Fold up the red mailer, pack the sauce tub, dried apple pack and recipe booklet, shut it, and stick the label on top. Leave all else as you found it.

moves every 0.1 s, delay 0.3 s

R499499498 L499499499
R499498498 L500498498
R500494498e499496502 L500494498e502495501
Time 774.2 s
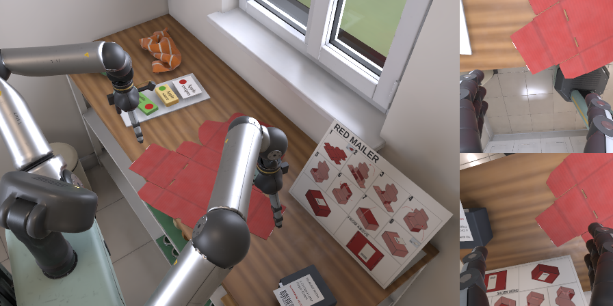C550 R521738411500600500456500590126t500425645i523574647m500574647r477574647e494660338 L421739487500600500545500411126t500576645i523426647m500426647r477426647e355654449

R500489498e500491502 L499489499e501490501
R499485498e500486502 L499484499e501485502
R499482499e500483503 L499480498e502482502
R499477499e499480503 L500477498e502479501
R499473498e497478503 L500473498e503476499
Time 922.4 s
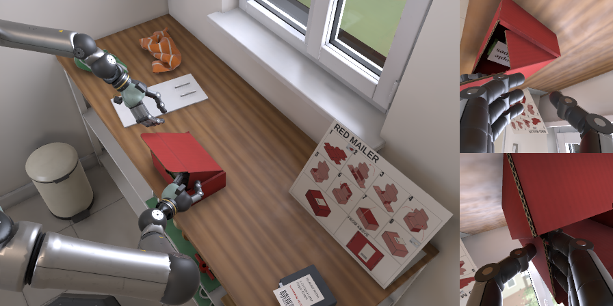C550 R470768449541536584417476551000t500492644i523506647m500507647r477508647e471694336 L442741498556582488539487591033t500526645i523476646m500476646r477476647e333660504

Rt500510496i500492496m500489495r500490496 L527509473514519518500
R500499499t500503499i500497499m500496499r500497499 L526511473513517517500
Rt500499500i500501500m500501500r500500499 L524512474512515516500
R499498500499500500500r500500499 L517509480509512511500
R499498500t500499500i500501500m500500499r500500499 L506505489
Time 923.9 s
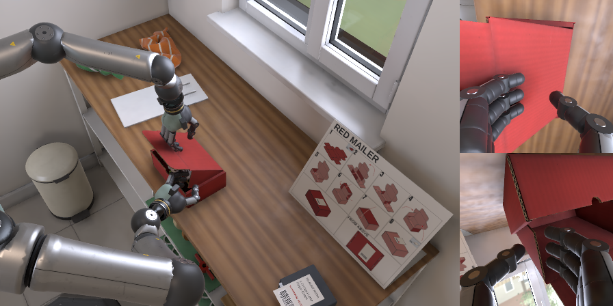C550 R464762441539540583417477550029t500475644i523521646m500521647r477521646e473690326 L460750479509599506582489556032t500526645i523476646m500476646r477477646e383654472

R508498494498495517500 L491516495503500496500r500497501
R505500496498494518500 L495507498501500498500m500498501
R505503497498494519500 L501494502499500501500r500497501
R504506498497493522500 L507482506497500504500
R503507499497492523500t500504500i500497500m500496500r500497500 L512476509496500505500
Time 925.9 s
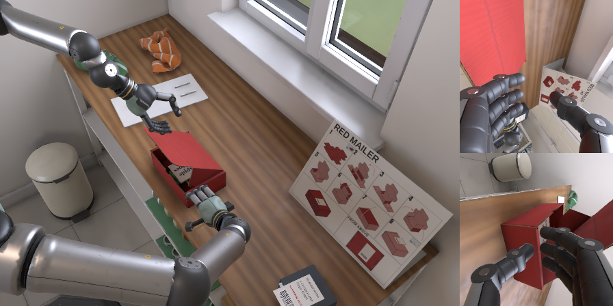C550 R472768433449542575476409535009t500486644i523514647m500513647r477514647e476682327 L450717468573568502562433541033t500526645i523476646m500475646r477475647e329659505

L493515495
hold
hold
hold
hold
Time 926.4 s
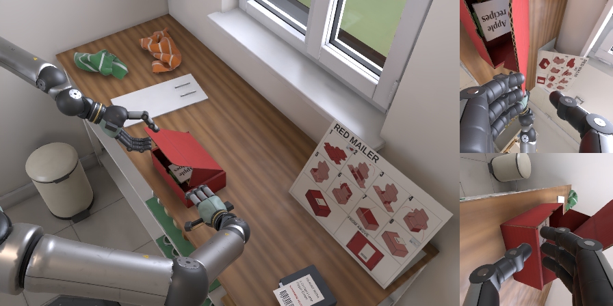C550 R472768433449543575476410535011t500485645i523514647m500514647r477514647e476682327 L440727461584555497552422536033t500526645i523476646m500475646r477475647e316671505

hold
R499499500 L501500500
R499500500
L500499500
hold
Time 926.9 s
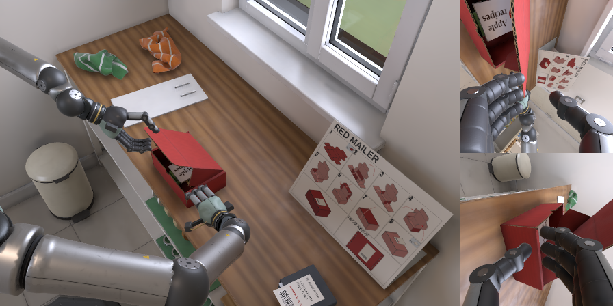C550 R472768433449543575476410535011t500485645i523514647m500514647r477514647e476682327 L440727461584555497552422536033t500526645i523476646m500475646r477475647e316671505

hold
R497500503501499500500 L493512494502499495500e495511498
R495502506 L489524490505498491500t500499500i500501500r500503499e491527494
R493503507500499500500 L494523496505498493500t500496500i500504500m500504500r500506499
R494502506500499499500 L503515504503498496500
R495502506500499499500 L508511506502499497500t500496500i500504500r500505500
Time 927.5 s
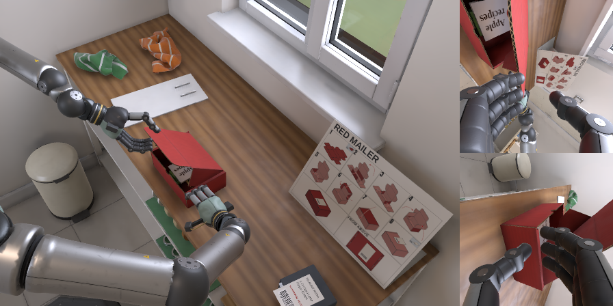C550 R472769434448542575476409534011t500485645i523514647m500514647r477514647e476684329 L439731459586551499548419534033t500526645i523476646m500475646r477475647e314676504

R495503506500499500500 L509510506502500496500t500496500i500504500m500504500r500504500
R495502505 L508508506503500496500t500496500i500504500r500504500
R495501504 L507508505503500496500t500496500i500504500m500504500r500504500
R496500503 L507508505503500496500t500496500i500504500m500504500r500504500
R497500503500499500500 L506509505503500496500t500496500i500504500r500504500
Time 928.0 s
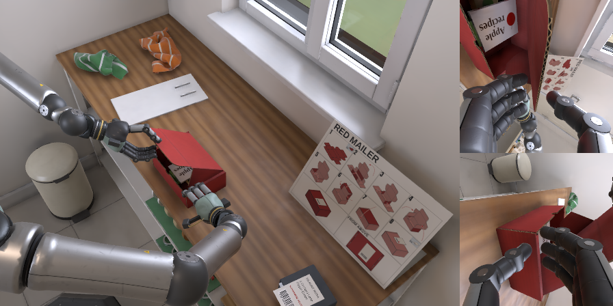C550 R469771438447542574475409534011t500485645i523514647m500514647r477514647e475685332 L442738462590543503541414530023t500521645i523482646m500480646r477483646e316684502

R497500503 L505507504502500497500t500496500i500504500m500504500r500504500
R497500503 L503503502501500498500t500496500i500504500m500504500r500504500
R496500503 L500501501t500496500i500504500r500504500
R496500503 Lt500496500i500504500m500504500r500504500
R497499502 Lt500501500i500504500m500504500r500504500
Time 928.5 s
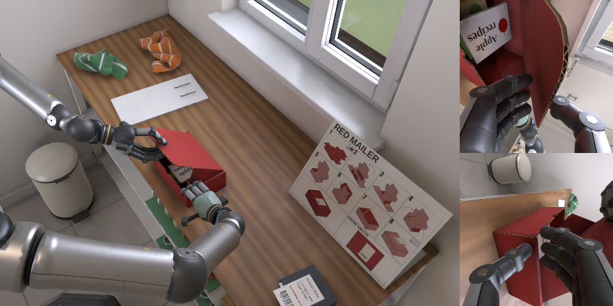C550 R467771440446542573475409534011t500485645i523514647m500514647r477514647e475686334 L446743465592538505535410526013t500516645i523487646m500485646r477488646e318688500

Li500504500m500504500r500504500
Li500499500m500504500r500504500
Rr500501500 Lm500504500
Lm500504500
Lt500495498i500503499m500501499r500502499
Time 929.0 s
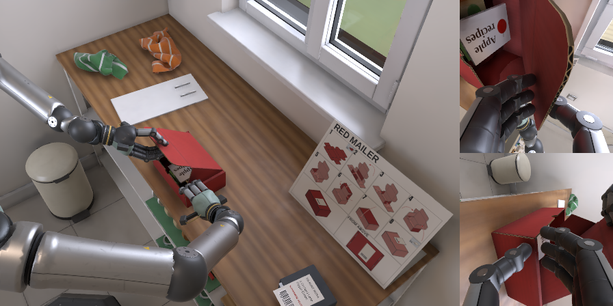C550 R466772441446542573475409534011t500485645i523514647m500514647r477513647e475686335 L446743465593537505535410526006t500515645i523492647m500491646r477494646e318688500

Lt500484493i500510496m500506497r500507496
Lt500475487i500515494m500511494r500513494
Rr500502501 Lt500474485i500515493m500513493r500513493
Li500515493r500514493
Lt500476486
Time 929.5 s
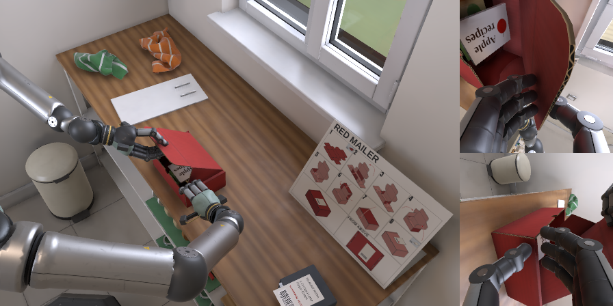C550 R466772441446542573475409534011t500485645i523514647m500514647r477513646e475686335 L446743465593537505535410526000t500512643i523492646m500495645r477498645e318688500

hold
Lm500512494
R499500500
R499505500 L499499499
R498509500
R498508499
R499505499
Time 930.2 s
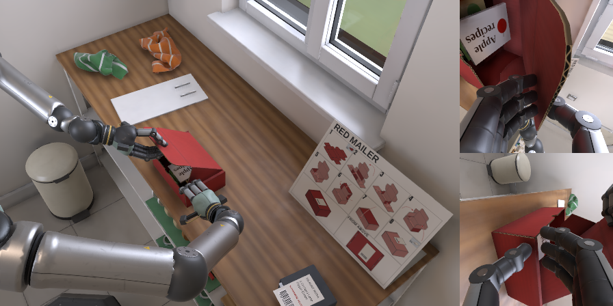C550 R467772441446542573475409534011t500485645i523514647m500514647r477514647e474687335 L446743465593538505535410526000t500511643i523493646m500495645r477498645e318688500

R498505499
R498505500m500496499
Rr500497499
Rm500494498r500496499
Rm500493498r500495499
